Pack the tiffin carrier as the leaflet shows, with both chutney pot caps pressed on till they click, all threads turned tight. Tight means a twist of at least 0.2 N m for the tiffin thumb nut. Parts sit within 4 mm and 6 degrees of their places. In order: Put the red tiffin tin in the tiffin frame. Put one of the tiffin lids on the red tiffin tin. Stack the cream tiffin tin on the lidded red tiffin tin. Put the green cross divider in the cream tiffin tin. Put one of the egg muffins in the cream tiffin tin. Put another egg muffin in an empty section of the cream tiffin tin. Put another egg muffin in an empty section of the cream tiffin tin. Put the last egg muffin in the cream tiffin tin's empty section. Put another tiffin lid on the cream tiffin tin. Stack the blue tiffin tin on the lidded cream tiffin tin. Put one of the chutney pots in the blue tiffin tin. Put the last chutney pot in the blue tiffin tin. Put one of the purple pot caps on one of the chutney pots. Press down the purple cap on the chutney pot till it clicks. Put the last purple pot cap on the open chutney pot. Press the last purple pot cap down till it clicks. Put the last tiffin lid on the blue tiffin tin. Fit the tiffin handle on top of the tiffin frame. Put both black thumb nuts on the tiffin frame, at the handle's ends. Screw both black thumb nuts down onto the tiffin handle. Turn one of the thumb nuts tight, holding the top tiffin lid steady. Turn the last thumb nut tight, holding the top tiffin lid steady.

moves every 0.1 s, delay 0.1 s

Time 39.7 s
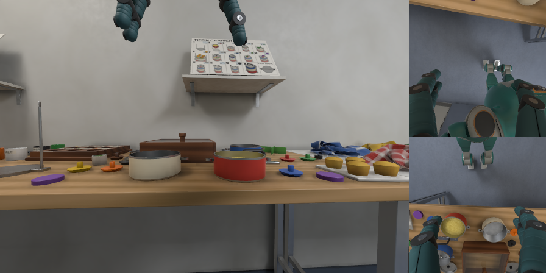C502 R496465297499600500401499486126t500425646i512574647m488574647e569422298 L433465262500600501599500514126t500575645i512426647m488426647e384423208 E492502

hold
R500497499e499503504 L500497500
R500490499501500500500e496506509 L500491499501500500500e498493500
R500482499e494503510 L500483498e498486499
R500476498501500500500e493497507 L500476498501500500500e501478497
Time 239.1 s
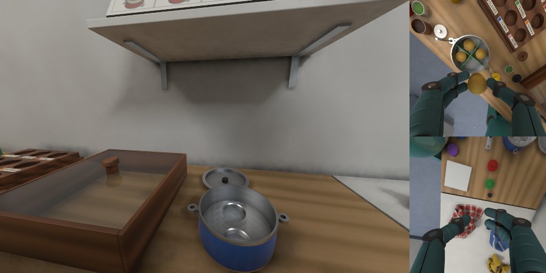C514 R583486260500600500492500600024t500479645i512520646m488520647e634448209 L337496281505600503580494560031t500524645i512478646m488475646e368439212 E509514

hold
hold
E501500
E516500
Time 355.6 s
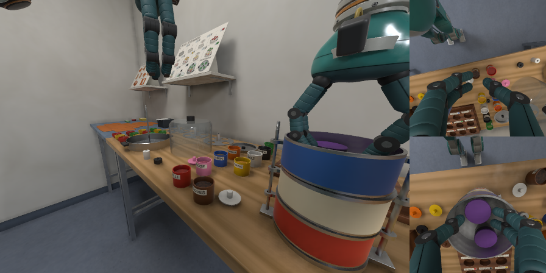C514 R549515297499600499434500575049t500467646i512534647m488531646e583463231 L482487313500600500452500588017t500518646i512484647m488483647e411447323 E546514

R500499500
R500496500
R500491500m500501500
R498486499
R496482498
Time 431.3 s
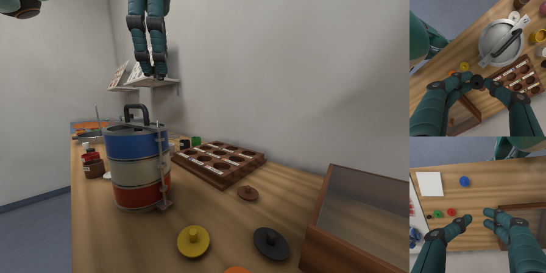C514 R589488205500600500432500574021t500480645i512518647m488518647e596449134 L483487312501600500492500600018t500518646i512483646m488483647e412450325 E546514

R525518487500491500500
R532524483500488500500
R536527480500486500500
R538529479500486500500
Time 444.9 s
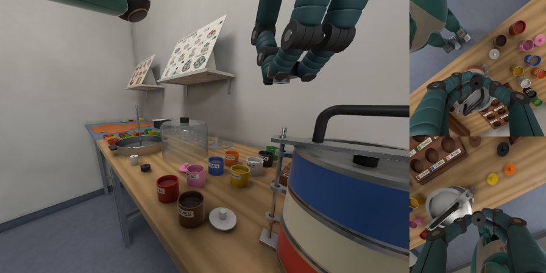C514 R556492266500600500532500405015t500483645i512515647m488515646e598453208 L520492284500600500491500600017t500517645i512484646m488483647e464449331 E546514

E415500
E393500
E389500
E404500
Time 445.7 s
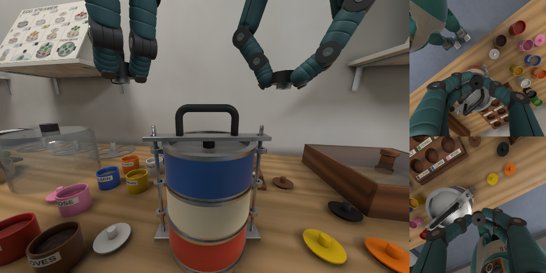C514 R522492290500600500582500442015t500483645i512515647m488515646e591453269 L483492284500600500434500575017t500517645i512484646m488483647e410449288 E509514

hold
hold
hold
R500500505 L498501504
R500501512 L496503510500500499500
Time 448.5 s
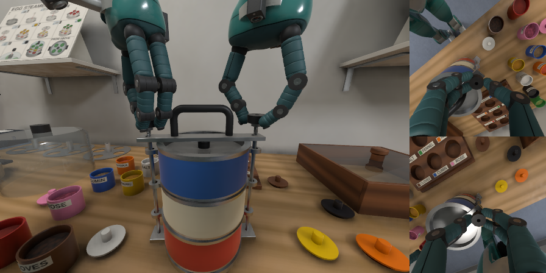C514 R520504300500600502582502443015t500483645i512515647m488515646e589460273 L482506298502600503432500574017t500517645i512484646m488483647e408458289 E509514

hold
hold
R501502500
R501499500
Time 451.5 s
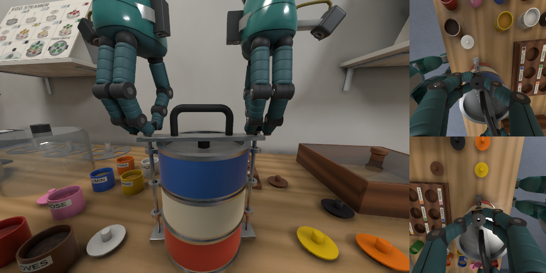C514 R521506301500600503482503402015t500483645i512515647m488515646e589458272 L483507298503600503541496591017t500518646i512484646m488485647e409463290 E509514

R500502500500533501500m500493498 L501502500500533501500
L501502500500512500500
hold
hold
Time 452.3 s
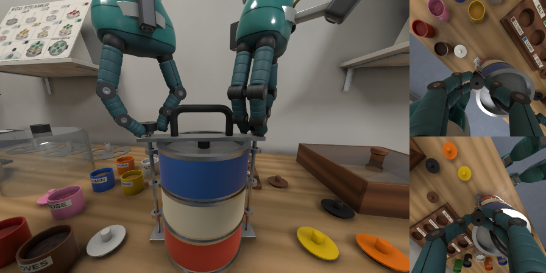C514 R521506301500600501437500422016t500482646i512515647m488515646e589456271 L483507298500600501580499560018t500519646i512484647m488484647e410465291 E509514

R499502500499448500500t500497500i500504500m500504500e498505502 L499501501501447500500t500503500i500496500m500497500e498491498
R499501500500446500500 L499500500501445500500
R499499500500446500500 L499500500501445500500t500501500i500499500m500498500
R499500500500446500500i500502500 L499500500501445500500
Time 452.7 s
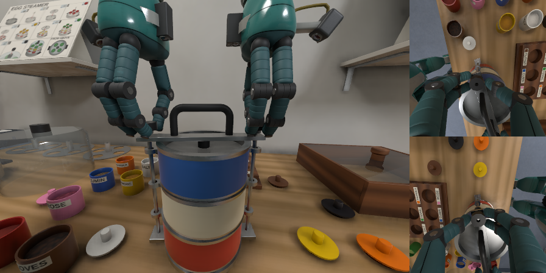C514 R521507301500600500503500400023t500479646i512519647m488519647e589459272 L483508298500600500521500598024t500522646i512480647m488481647e410462290 E509514

R499501500499446500500 L499500500501445500500
R500501500499449500500m500501500e499503501 L499500500501449500500
R500500500500468500500 L499500500500468500500
hold
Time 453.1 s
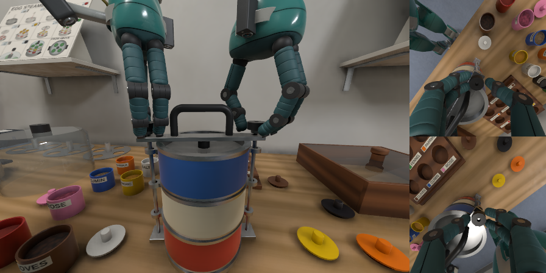C514 R520507301500600499574499433025t500479646i512521647m488520647e588461273 L482508298500600501444499583025t500522646i512480647m488480647e409459289 E509514

hold
R500501500
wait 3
R500501500
hold
hold
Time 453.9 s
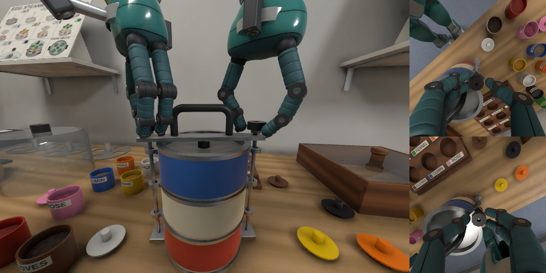C514 R520507300500600500580500440025t500479646i512521647m488520647e588461273 L482507298500600500436500577025t500522646i512480647m488480647e409459289 E509514

hold
R501500500500497500500t500506500i500494500m500495500 L501501499500497500500t500494500i500505500m500506500
R502500501500499500500 L501501499500499500500
R502500501500520500500t500506500i500494500m500495500 L501501500500520500500t500494500i500505500m500506500
R501500501500543500500t500501499i500499499m500495500 L501501500499543500500t500500499i500505500m500502499
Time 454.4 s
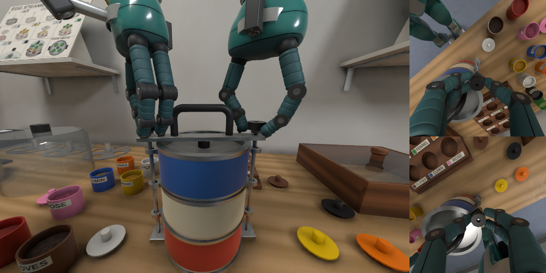C514 R521507301500600500581500441019t500482646i512518647m488517647e589461273 L482508298500600500435500576019t500519646i512483647m488482648e409459289 E509514

R501501501500552500500t500505498i500496498m500498499 L502501500499553500500t500495498i500503499m500504498
R502501501500554500500t500509496i500493497m500495498e502493498 L502501500499555500500t500490496i500505498m500507497
R502500501500555500500t500513495i500490497m500492497 L502500500499555500500t500486495i500507497m500509497
R502500500500555500500m500492497 L502500500499555500500t500486495i500508497m500509497
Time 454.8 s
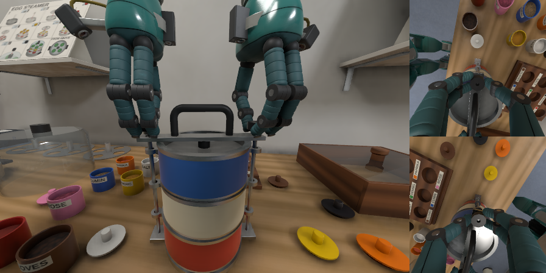C514 R521507301500600500522500403017t500482646i512516647m488516647e589460272 L483508298500600500502500600018t500519646i512484647m488484647e410462290 E509514

R502500500500554499500m500491497 L502500499499556500500e501504501
R502500499501550499500 L502500499499552499500
R501500500501532500500 L501500499499532499500m500510497
R501500500500512500500 L501500499500511500500
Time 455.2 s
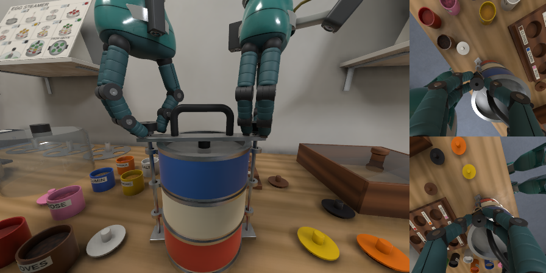C514 R521507301500600500446500416015t500484645i512516647m488516647e590458272 L483508298500600500574500567017t500518646i512484647m488484647e411464291 E509514

hold
L501500499500500500500
Rt500508497i500493498m500493498 Lt500491497i500506498m500508498
R500500500500501500500t500503499i500498499m500498499e500496499 L501500499500502500500t500497499i500502499m500503499
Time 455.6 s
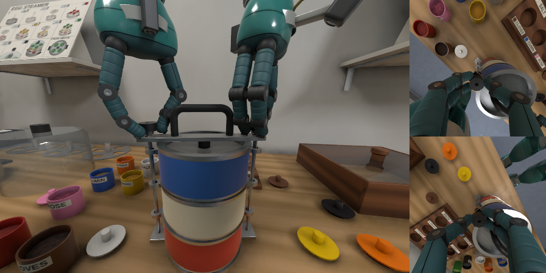C514 R521507301500600500437500422015t500484645i512516647m488516647e590457272 L483508298500600500580500559017t500518646i512484647m488484647e411465291 E509514

R499500500500499500500t500499500i500501500m500501500 L500500499500500500500t500501500i500499500m500499500
R499500500500480500500t500498500i500502500m500502500 L500500499500483500500t500502500i500498500m500498500
R499500500500458500500t500497500i500503500m500503500 L500500500500465500500t500503500i500497500m500497500
R499500500500448500500t500497500i500503500m500503500 L499500501501457500500t500503500i500497500m500497500
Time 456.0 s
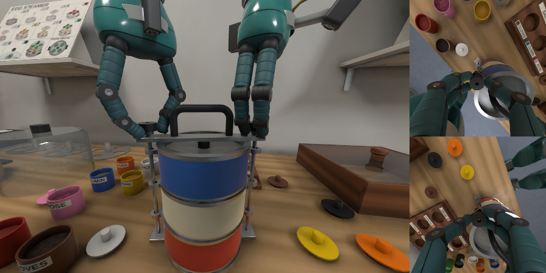C514 R521507301500600500454500411020t500481646i512518647m488518647e589457272 L483508298500600500570500571021t500520646i512482647m488482647e411464291 E509514

R499500500500446501500m500503500e499505502 L499500501501456500500t500502500
R499500499499445501500m500501500 L499500500501456500500
R499500499500445500500 L499500500501456500500t500499500
R499500500500445500500 L499500500500456500500m500500499
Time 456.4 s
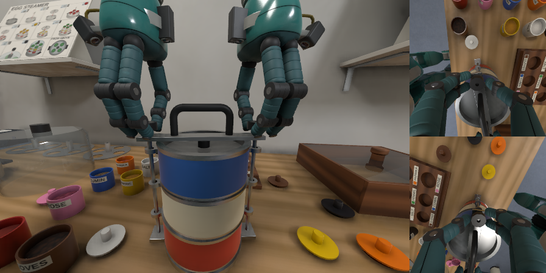C514 R521507301500600499534499406025t500479646i512521647m488521647e589460272 L483508298500600500511500599026t500522646i512480647m488479648e410462290 E509514

R499500500500449500500e499503501 L499500500500456500500
R499500500500469500500 L499500500501456500500
R500500499500489500500 L500500500501459500500e499491497
R500500500 L500500499500475500500
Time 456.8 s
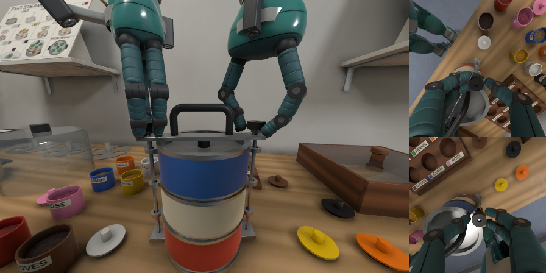C514 R520507301500600500580500440025t500479646i512521647m488521647e589461273 L482508298500600500447500585024t500521646i512480647m488480647e409460290 E509514

R500500500 L500499500500491500500
hold
hold
L500500500
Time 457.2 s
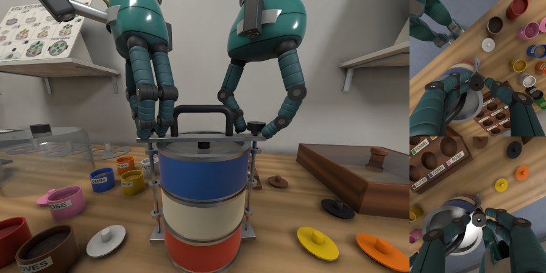C514 R520507301500600500581500441025t500479646i512521647m488521647e588462273 L482508298500600500435500576024t500521646i512480647m488480647e409458289 E509514

hold
hold
R500499500
hold
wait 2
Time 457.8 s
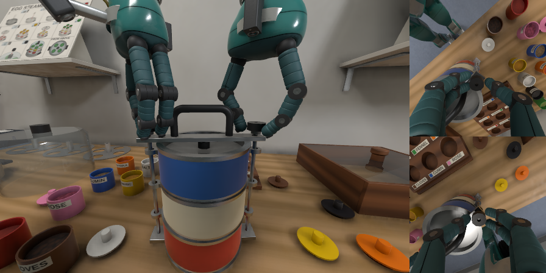C514 R520507301500600500581500441025t500479646i512521647m488521647e588462273 L482508298500600500435500576024t500521646i512480647m488480647e409459289 E509514

R500500500500498500500t500506500i500494500m500494500 L500500500500498500500t500494500i500506500m500505500
R501501500500500500500 L501499500500501500500
R501501500500520500500t500506500i500494500m500494500 L501499500499521500500t500494499i500506499m500505500
R501501500500543500500t500500499i500499499m500494499 L501500500499543500500t500497499i500502499m500501500
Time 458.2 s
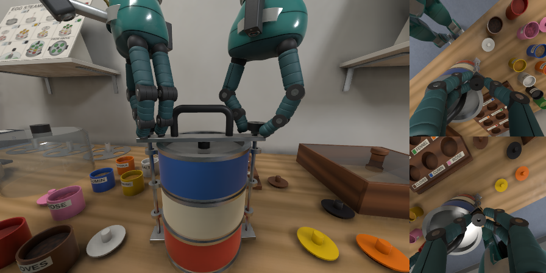C514 R521507301500600500578500438018t500482646i512518648m488517647e589462273 L482508298500600500439500579019t500518647i512483647m488482647e409458289 E509514

R501501501500553500500t500505498i500495498m500497499 L501500500499553500500t500493497i500505498m500504498
R501501501500554500500t500510496i500492497m500495498e502493499 L502500500499555500500t500489495i500507497m500507497
R501500500501554500500t500514495i500490497m500493497 L502500500499555499500t500487495i500509497m500508497
R502500500501554499500m500492497 L502500499499555499500
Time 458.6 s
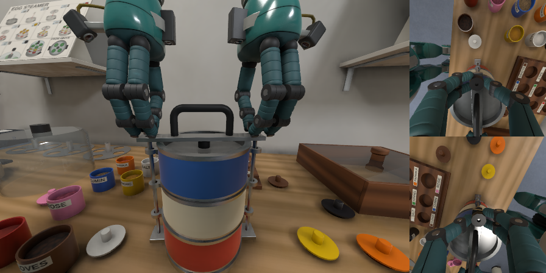C514 R521507301500600500512500401016t500483646i512517647m488516647e589460272 L483508298500600500512500599017t500517646i512484647m488483646e410461290 E509514

R502500499500555499500t500512496 L502500498500556500500m500508497
R501500499500551500500e501493497 L501500498500552500500
R501500499500532500500 L501500498499532500500
L501499499499511500500
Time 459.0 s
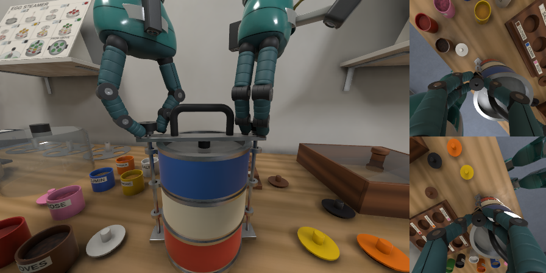C514 R521507301500600500441500419015t500484646i512517647m488515647e589457272 L483508298500600500578500563016t500517646i512485647m488483646e411465291 E509514

hold
R501500499500500500500
hold
Rt500509497i500493498m500494498 Lt500491497i500506498m500506498
R500500499500502500500t500503499i500498499m500498499 L500500499500502500500t500497499i500502499m500502499e498495499
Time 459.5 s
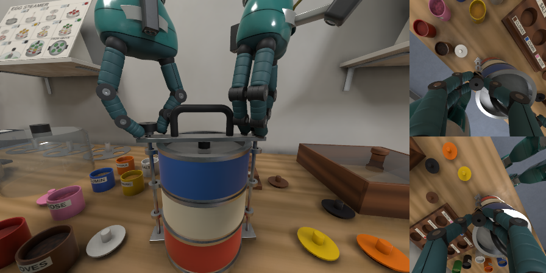C514 R521507301500600500437500422015t500484646i512517647m488515647e590457271 L483508298500600500580500560016t500517646i512484647m488483646e411465291 E509514

R500500500500500500500t500499500i500501500m500501500 L500499499500500500500t500501500i500499500m500499500e497489498
R499500500500480500500t500498500i500502500m500502500 L500499499501480500500t500502500i500498500m500498500e497486497
R499500500500457500500t500497500i500503500m500503500 L499500500501457500500t500503500i500497500m500497500
R499500500500447501500t500497500i500504500m500504500 L499500500501447500500
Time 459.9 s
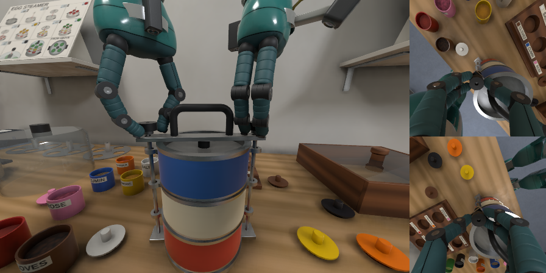C514 R521507301500600500454500411020t500481646i512519647m488517647e589457272 L483508298500600500567500574021t500519646i512482647m488481647e410461290 E509514

R499501500499446501500t500497500i500503500e499505501 L499500501501445500500i500498500m500499500
R499500500500446500500i500501500 L499500501500444500500i500498500
R499500500500445500500 L499500500500445500500m500501500
R499501499500445500500 L499500500501445500500
